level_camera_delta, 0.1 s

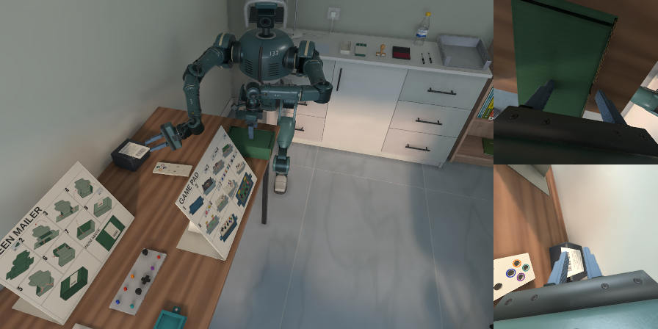R -417 914 1108, -92 29 -25, -33 -94 13, 28. L 17 973 1279, 0 100 -1, 22 1 98, 79. Base. Camera 1048, -1 68 73, 100 1 0

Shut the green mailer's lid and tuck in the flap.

R497514503 L500498500502494500501 B500500500
